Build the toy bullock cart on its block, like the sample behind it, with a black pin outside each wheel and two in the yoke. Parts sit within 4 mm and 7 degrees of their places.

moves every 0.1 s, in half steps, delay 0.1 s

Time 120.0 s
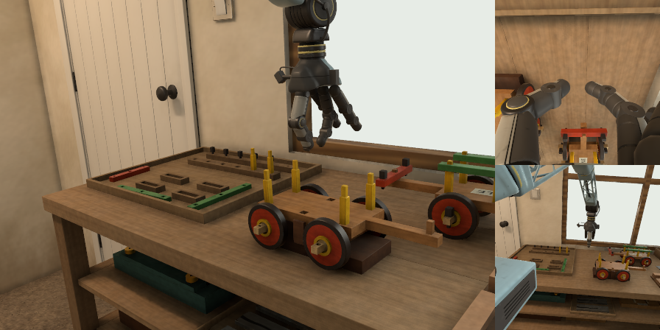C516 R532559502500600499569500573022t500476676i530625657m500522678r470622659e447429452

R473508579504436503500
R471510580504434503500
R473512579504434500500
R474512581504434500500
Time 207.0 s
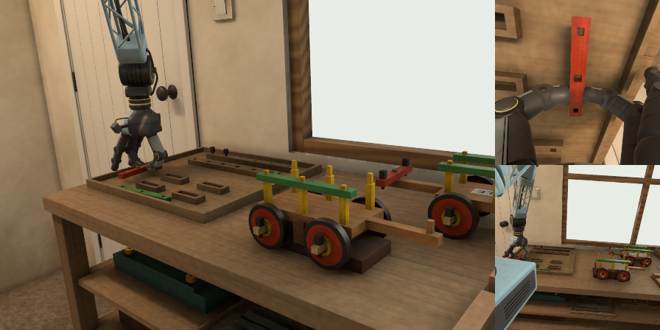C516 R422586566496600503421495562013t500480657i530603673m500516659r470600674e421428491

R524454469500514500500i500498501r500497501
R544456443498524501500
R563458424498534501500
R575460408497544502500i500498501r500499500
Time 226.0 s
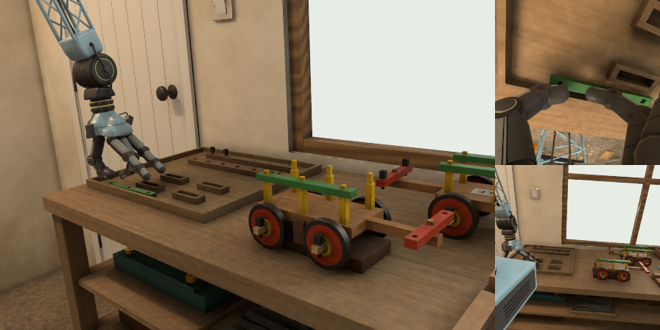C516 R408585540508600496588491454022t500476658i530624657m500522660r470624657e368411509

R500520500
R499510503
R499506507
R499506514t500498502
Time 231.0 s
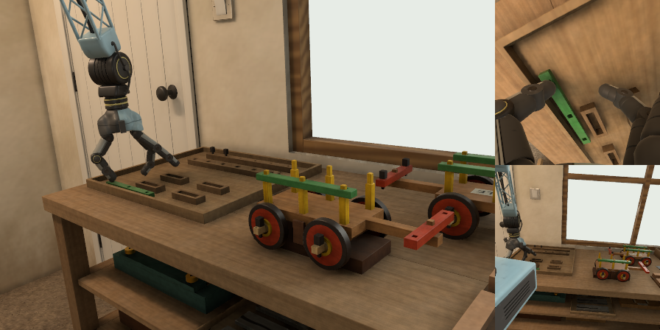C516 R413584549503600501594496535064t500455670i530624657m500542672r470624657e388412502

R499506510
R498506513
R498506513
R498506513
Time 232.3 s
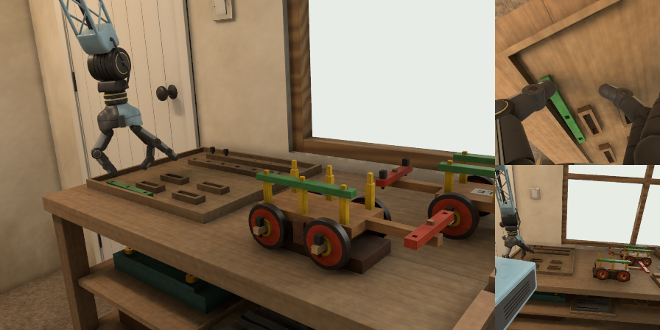C516 R413581553505600502593495536063t500456670i530624657m500542672r470624657e385410502

R544482512502482499500
R538494511
R526504506500496500500
R512506505
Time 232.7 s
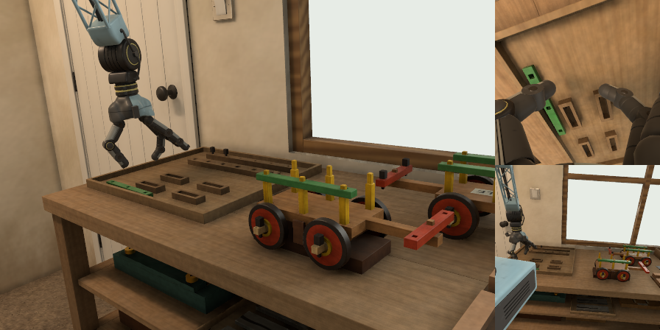C516 R422577555505600503589494545063t500456670i530624657m500542672r470624657e390410499

hold
hold
hold
Rm500501500
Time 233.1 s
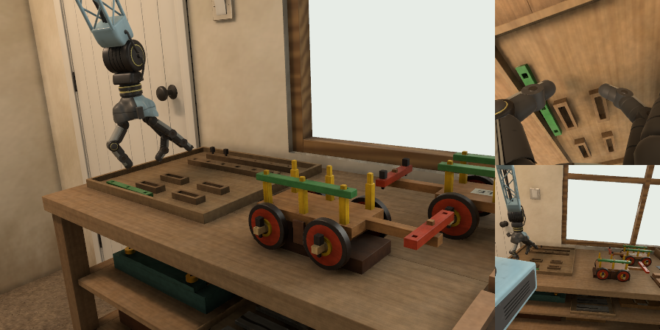C516 R423577556505600503589494545064t500455670i530624657m500542672r470624657e391411499

Rt500493504m500507503
Rt500477509m500521508
Rt500466508m500532507
Rt500461502m500538502
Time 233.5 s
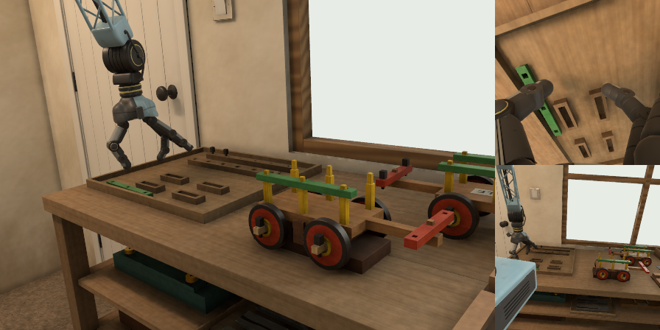C516 R423577556505600503589494545081t500447674i530624657m500551676r470624657e391411499

Rm500528498
Rt500483497m500515498
Rt500493498
hold
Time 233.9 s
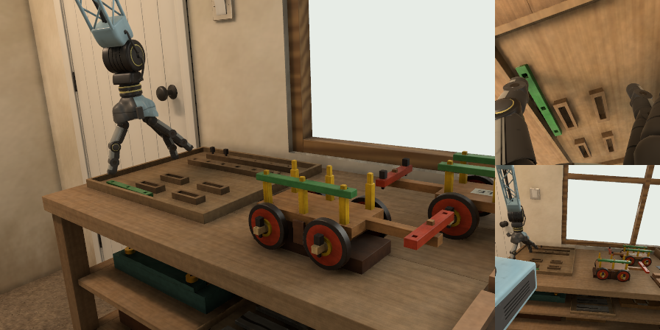C516 R423577556505600503589494545152t500410677i530624657m500590678r470624657e391411499

R500502500
R500514500
R500526500
R500530500
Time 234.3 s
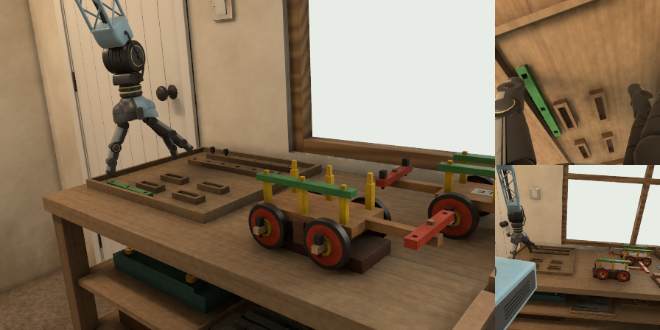C516 R423578556505600503589494545152t500407676i530624657m500591678r470624657e391411500

R499524498
R500512500
R501504502
R500502504
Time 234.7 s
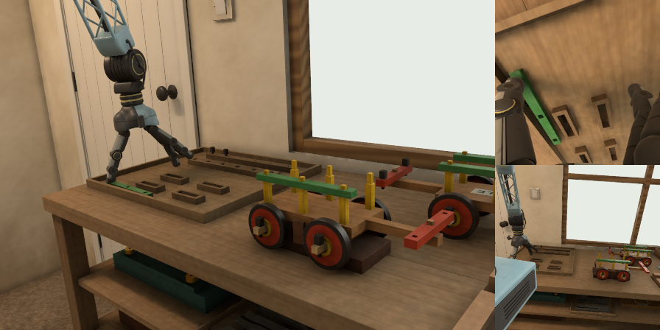C516 R423583556505600503589494545152t500407675i530624657m500591678r470624657e392415502

R498502508t500501501
R497502511
R496500514t500502501
R496500514t500503501
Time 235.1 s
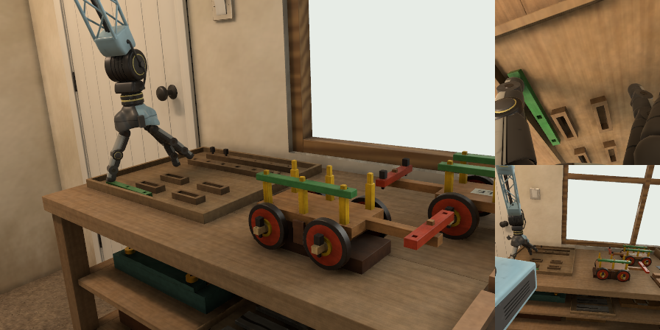C516 R423583557505600503589495546152t500406675i530624657m500591678r470624657e392415502

R498502513
R499502507
Rt500502501
hold
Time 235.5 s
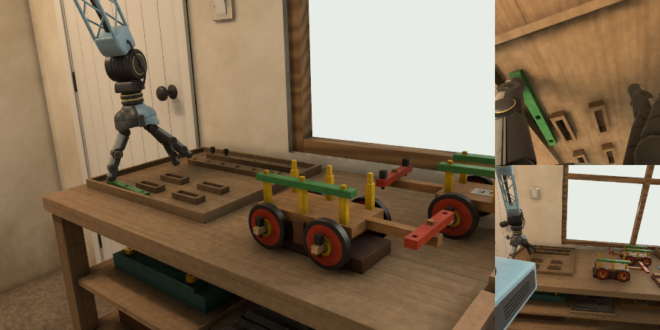C516 R422583560505600502589495546152t500407676i530624657m500591678r470624657e392416503

hold
R498502505
R497502511
R497502515t500503501
R501502518
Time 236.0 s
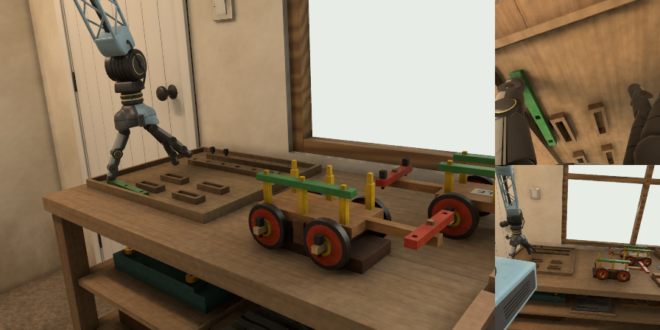C516 R422583561505600502589495546152t500407676i530624657m500591678r470624657e391416504

R501502518
R502502515
R502502515
R502502515
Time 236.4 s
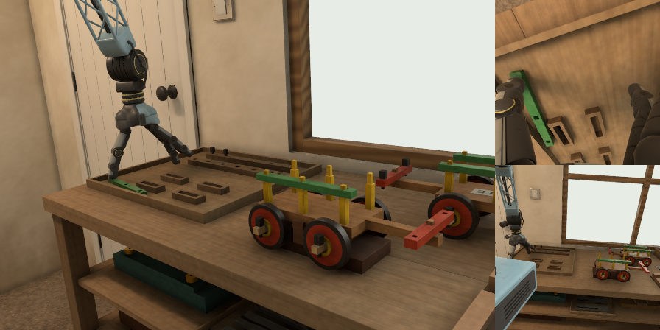C516 R422583564504600502589495546152t500407676i530624657m500591678r470624657e391418505

R502502515
R503502514
R503502514
R503502514
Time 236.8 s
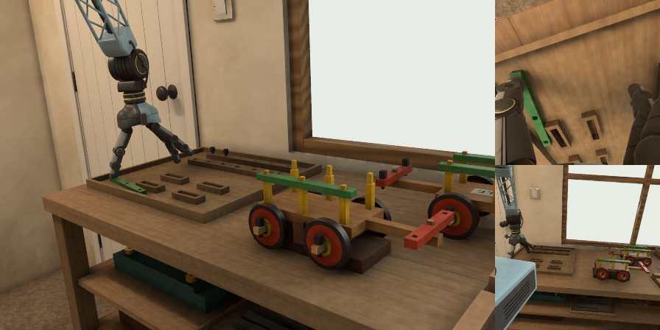C516 R422583567504600502589495546152t500407676i530624657m500591678r470624657e391419506

R505502513
R506502515
R508502514
R508502514
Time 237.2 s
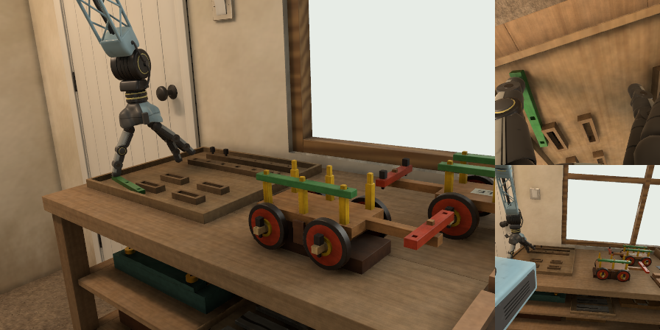C516 R423583570504600502589495546152t500407676i530624657m500591678r470624657e391420507

R510502513
R510500513
R510502513
R509502511
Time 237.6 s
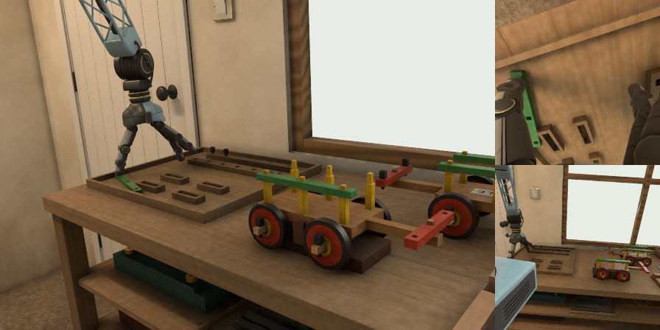C516 R425583572504600502589495546152t500407676i530624657m500591678r470624657e392422508

R510502510
R513502511
R511502512
R510502510
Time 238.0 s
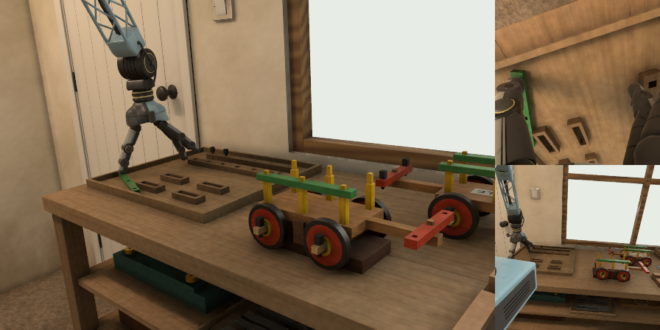C516 R427583575505600502589495545152t500407676i530624657m500591678r470624657e392423508

hold
hold
hold
R503496501t500503502
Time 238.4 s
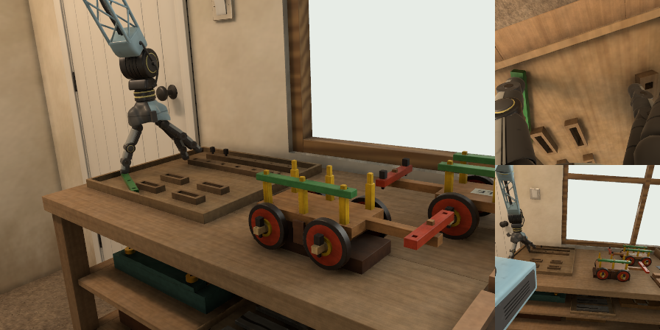C516 R427583576504600502589495545152t500407676i530624657m500591678r470624657e393424509

R503490501
R503484501
R500480500t500501500
R498478497t500499499
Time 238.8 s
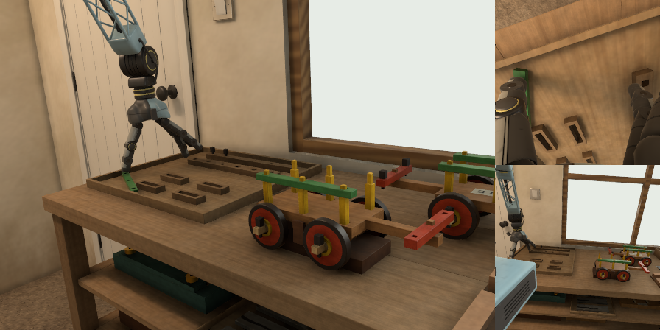C516 R428581576505600503589494545152t500409677i530624657m500591678r470624657e392423508

R496478493t500498499
R497484495
hold
hold
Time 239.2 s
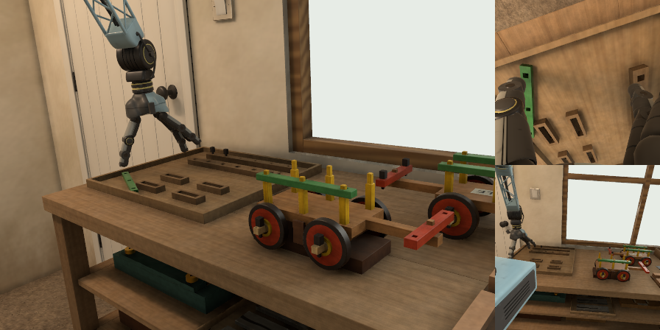C516 R427577575506600503589494545152t500408676i530624657m500591678r470624657e391420506

hold
hold
hold
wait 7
R500478500t500501500m500498500
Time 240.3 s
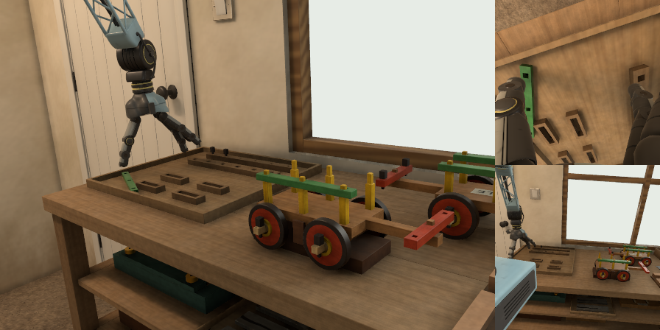C516 R427577575505600503589494545152t500407676i530624657m500591678r470624657e391420506

R500454500t500505500m500495500e500472479
R499426498500502500500t500508500m500492500
R498412497t500510499m500491499
R496400493500502500500t500510499m500490499
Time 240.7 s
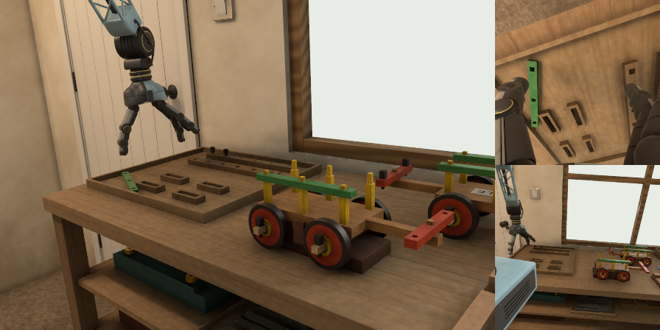C516 R427567575506600503589494545146t500414677i530624657m500583679r470624657e390414503

R494398490498504501500t500509499m500490499
R490410483t500507500m500490500
R486432478498502501500t500506500m500490501
R479466470498502501500t500506500m500489501
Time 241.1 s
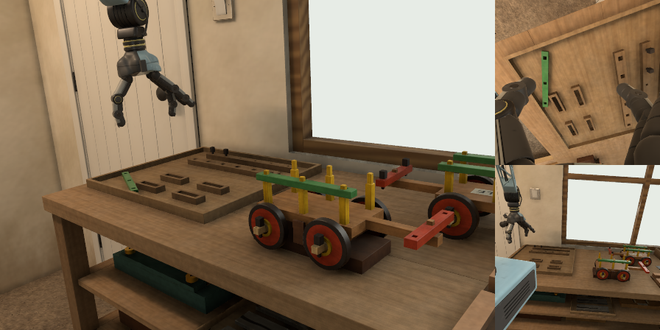C516 R425547572505600503590494543123t500425676i530624657m500570678r470624657e385402494

R475498463t500507499m500488500
R473536460500502500500t500508500m500489500
R470566459500504500500t500508500m500489500
R470592457498504501500t500508500m500489500
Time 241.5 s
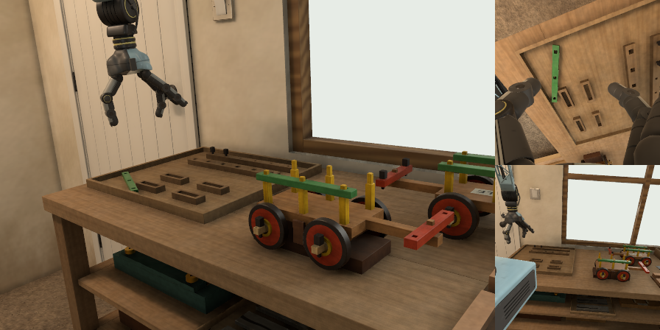C516 R420549565506600503591494541101t500432676i530624657m500557678r470624657e382397489

R470606459498504501500t500509500m500489496
R474608462500504500500t500509500m500489491
R477598467501504502500t500510500m500489487
R482580476t500509500m500490486
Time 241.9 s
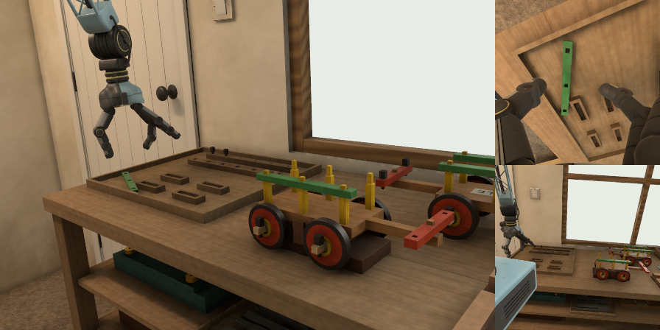C516 R414570557505600502592494539077t500442676i530624657m500542672r470624657e383404497

R488566482500502500500t500509498m500490490
R491550489t500510493m500490495
R494536494t500511489m500490499
R501518497t500511485m500495500
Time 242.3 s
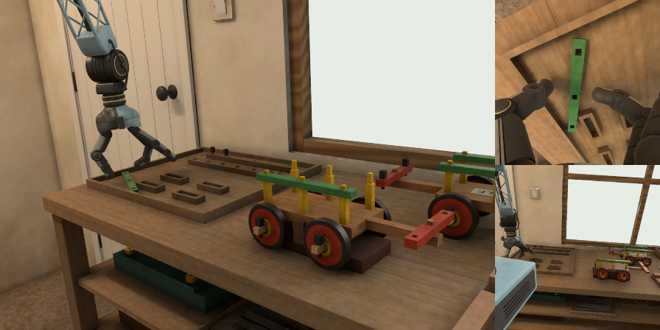C516 R412583553505600502593495538052t500454672i530624657m500529660r470624657e385412503

Rt500510487m500495500
Rt500509492m500496500
Rt500507497m500497500
Rt500506500
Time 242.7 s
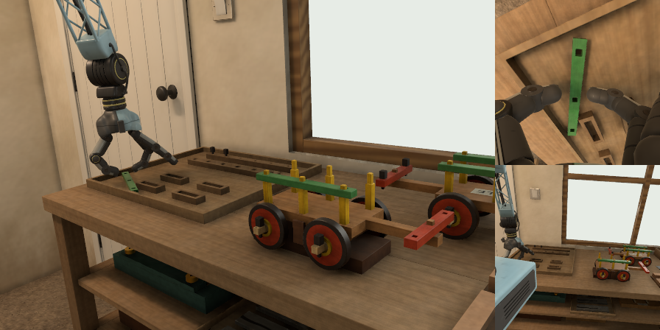C516 R412585553505600502593495538032t500467657i530624657m500522660r470624657e385413504

Rt500505501
R500502500t500506501
R501514502500502500500
R501528502500504500500t500501499m500497499
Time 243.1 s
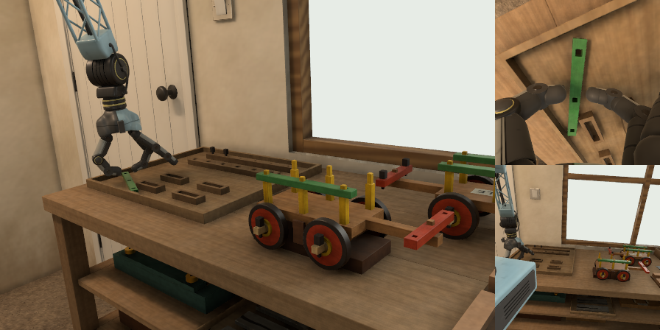C516 R412585553505600502593495537025t500473658i530624657m500522660r470624657e385413504

R501530502500504500500t500502498i500497502m500493497r500496504
R500524500t500502500i500500499m500501500r500501500
R500514500m500502501
Ri500503498
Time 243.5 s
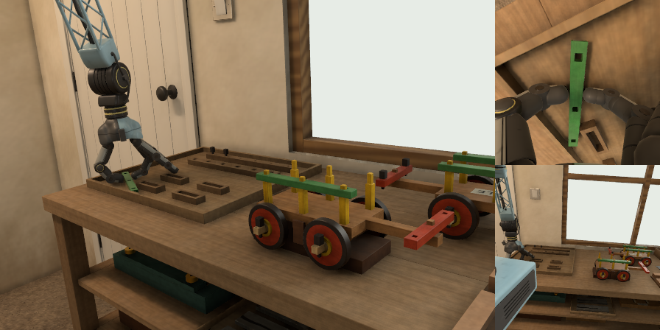C516 R412591553505600502593495535020t500476657i530622658m500519659r470624658e386418507

hold
hold
Rt500502501m500499500
R501500502t500505500m500495500
hold
